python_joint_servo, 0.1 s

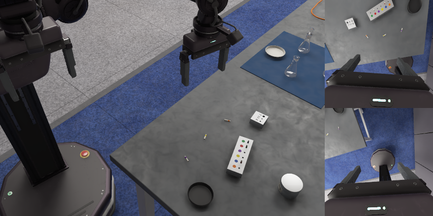R joints 148 3 -102 89 -84 58 173, 373 51 293, 0 0 -100, 0 -100 0, 110. L joints -8 134 5 103 -67 40 114, 441 430 177, 7 -2 -100, -7 -100 2, 109. Torso joints 640. Camera 897 -31 715, -56 40 -72, 58 81 0
right.servo_j([2.581, 0.048, -1.787, 1.552, -1.461, 1.009, 3.015])
right.gripper.move(0.110)
left.servo_j([-0.137, 2.341, 0.084, 1.796, -1.165, 0.699, 1.998])
left.gripper.move(0.109)
torso.move(0.640)

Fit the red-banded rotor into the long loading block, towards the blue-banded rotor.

right.servo_j([2.581, 0.047, -1.788, 1.550, -1.461, 1.010, 3.014])
left.servo_j([-0.233, 2.297, 0.146, 1.725, -1.028, 0.643, 1.944])
left.gripper.move(0.069)
